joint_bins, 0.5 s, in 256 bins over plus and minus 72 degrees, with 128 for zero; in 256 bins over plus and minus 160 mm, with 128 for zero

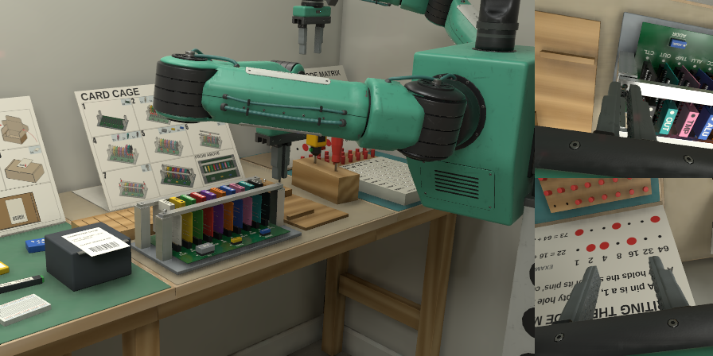R joints 122 41 -112 68 -68 100 -143, 683 -363 347, 0 0 -100, 21 98 0, 50. L joints 98 40 -96 125 -86 86 -108, 448 123 133, 0 0 -100, 22 98 0, 8. Torso joints 567. Base. Camera -333 1298 549, 54 -79 -29, -82 -58 3

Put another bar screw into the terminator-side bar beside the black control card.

128 128 128 128 128 128 128 117 127 128 127 128 126 127 128 0 128 128 128 128
